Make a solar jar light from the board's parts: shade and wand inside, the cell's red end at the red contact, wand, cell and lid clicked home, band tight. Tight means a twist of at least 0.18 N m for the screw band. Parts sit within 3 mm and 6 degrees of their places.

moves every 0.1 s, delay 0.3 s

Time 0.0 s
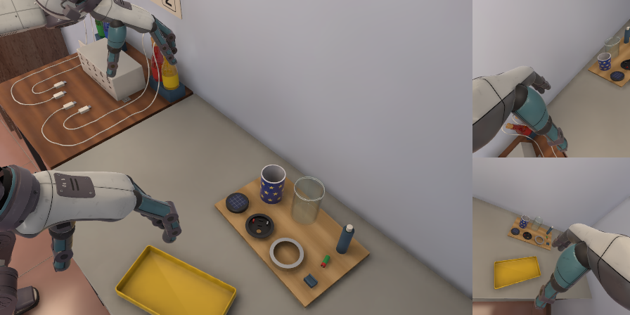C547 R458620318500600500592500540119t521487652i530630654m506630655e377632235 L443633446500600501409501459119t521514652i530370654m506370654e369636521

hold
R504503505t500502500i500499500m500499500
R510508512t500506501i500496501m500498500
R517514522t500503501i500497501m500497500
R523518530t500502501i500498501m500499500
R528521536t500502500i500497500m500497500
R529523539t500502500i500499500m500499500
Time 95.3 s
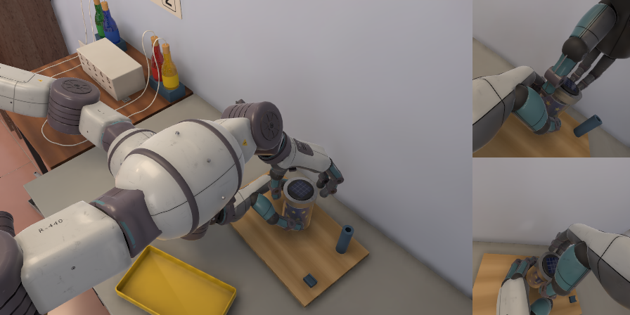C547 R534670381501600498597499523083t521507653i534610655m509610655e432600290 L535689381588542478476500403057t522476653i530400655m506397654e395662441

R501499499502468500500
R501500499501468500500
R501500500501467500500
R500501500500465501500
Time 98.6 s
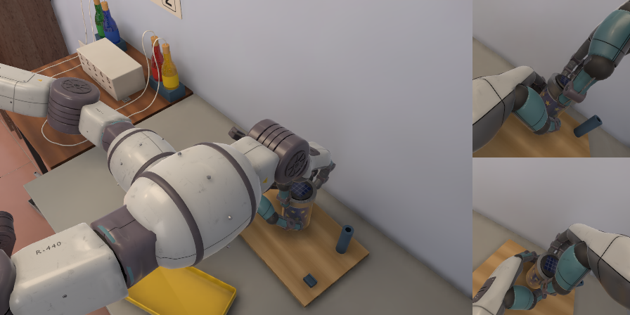C547 R534669380501600501579498561066t520514653i534601654m509600654e430603287 L534689381588542478476500403057t522476653i530400655m506396654e395662441

R500502501500540500500e511514516
R500502501499545500500
R501502502499548500500e518495541
R501502503499550500500
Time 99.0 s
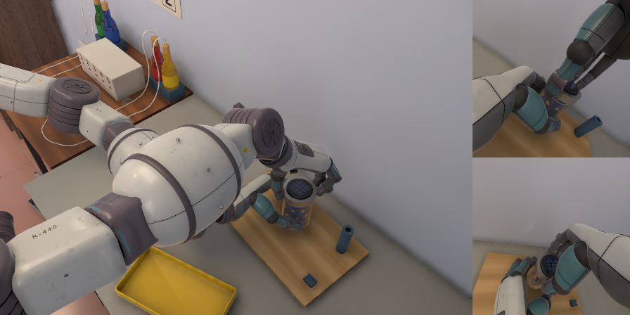C547 R534669381502600502599498517066t520514653i534601654m509600654e431602289 L534689382588542478476499403057t522476653i530400655m506396654e395662441

R501502502499551501500
R501502502498548501500e517501557
R500502502498532501500
R500502502498513501500
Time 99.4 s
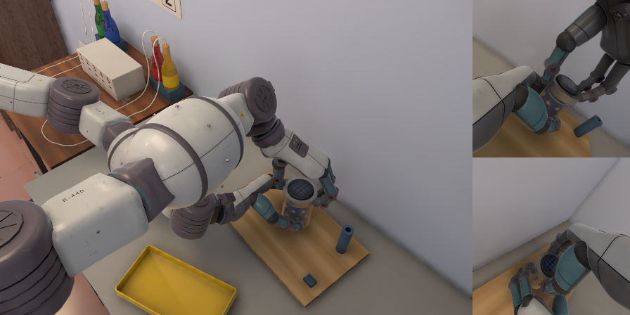C547 R534669381503600502587498450066t520514653i534601654m509600654e437602303 L535689381588542478476499403057t522476653i530400655m506396654e395662441

hold
hold
R500500500500500500500
Rt504517499i500491500m499492499
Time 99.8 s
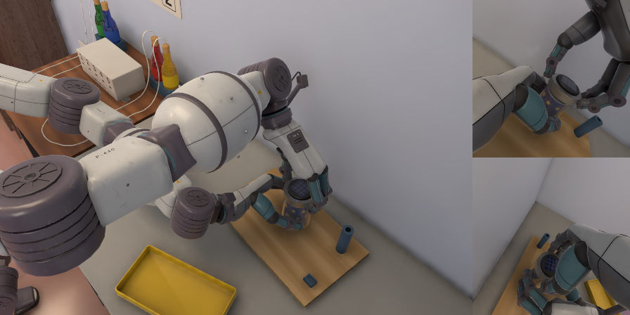C547 R534669381503600500554498416066t520515653i534601654m509601654e442602318 L535689382588542478476499403057t522475653i530400655m506396654e395663441

hold
hold
R500500500
hold
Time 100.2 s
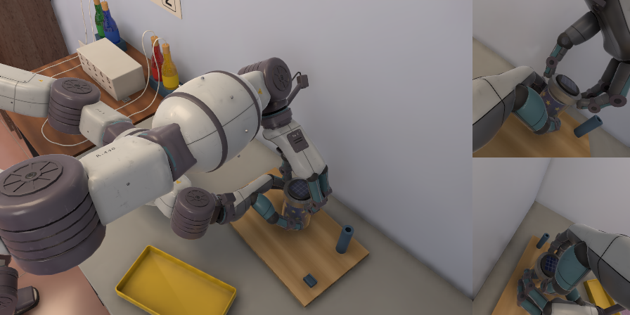C547 R534669381503600500554498416066t521515653i534602654m509601654e442602318 L535689381588542478476500403057t522475653i530400655m506396654e395663441

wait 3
Rt501509500i500495500m500496500
Rt500501500i500500501m500499500
Rt500499500i500501500m500501500
hold
Rt500499500i500501500m500501500 Lt503477495
Ri500501500m500501500
Rt501495500i500505500m500505500
Rt500493500i500506500m501508500
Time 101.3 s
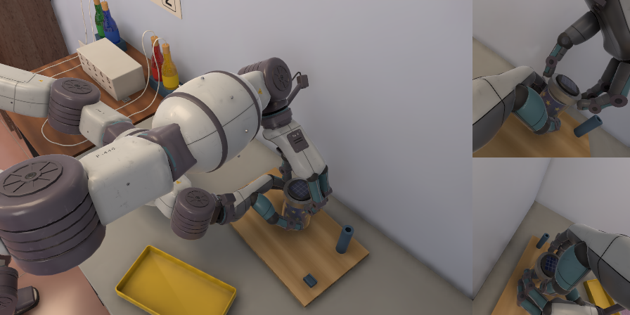C547 R534669381503600500554498416070t521513653i534603655m508602654e442602318 L535689381588542478476500403057t522476653i530400655m506396654e395662441

Rt500495500i499504500m501506500
hold
R500501500500489500500
R501501500500469500500
